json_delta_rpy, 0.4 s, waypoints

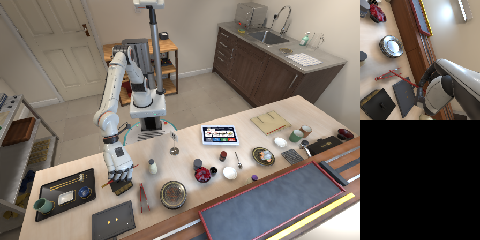R 782 -79 232, 23 -36 -90, 77 63 -5, 0, tips 24 56 154, 26 77 156, 10 64 88, -15 61 80, -31 59 72. Base. Camera 1161 167 985, -69 9 -72, 13 99 0

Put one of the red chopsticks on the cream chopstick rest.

{"arm": {"position": {"x": -0.4, "y": 0.1, "z": 0.3}, "rotation": {"roll": -0.3, "pitch": -0.1, "yaw": 0.0}, "thumb": {"thumb_x": 0.9, "thumb_y": 4.5, "thumb_z": -2.3}, "index": {"index_x": 0.8, "index_y": -4.1, "index_z": -2.1}, "middle": {"middle_x": 0.0, "middle_y": 0.1, "middle_z": 0.0}, "ring": {"ring_x": -0.2, "ring_y": -0.3, "ring_z": 0.2}, "little": {"little_x": 0.6, "little_y": -0.1, "little_z": -0.1}}, "base": {"forward": -3.5, "left": -65.6, "turn_left": -5.9}}
